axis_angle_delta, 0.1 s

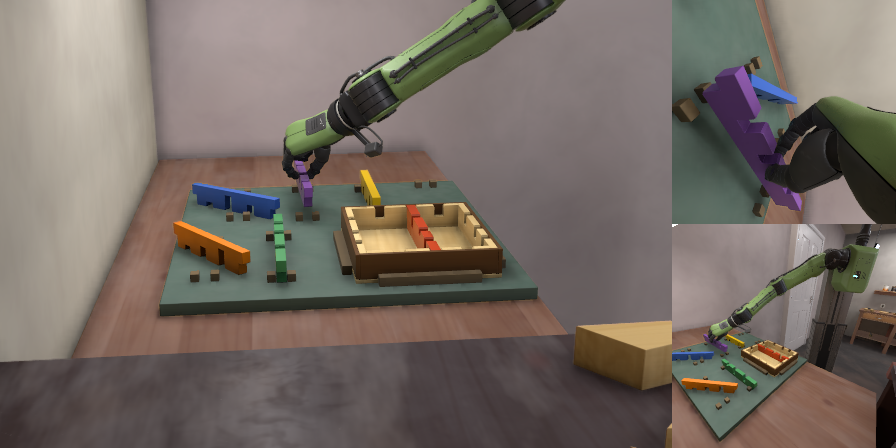R 223 -794 84, -41 -54 -74, 77 -64 4, 0, tips 23 40 125, 24 64 125, 6 43 74, -10 41 66. Base. Camera 1292 380 483, -67 -68 -30, -71 70 -1

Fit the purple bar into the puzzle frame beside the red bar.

position: 0.0 0.1 2.4; rotation: -0.95 0.21 0.22 2.3; gripper: 0.0; thumb: 0.1 1.3 -0.4; index: -0.1 -1.0 -0.3; middle: 0.0 0.0 -0.1; ring: 0.0 0.0 0.0
base: 0.0 0.0 0.0
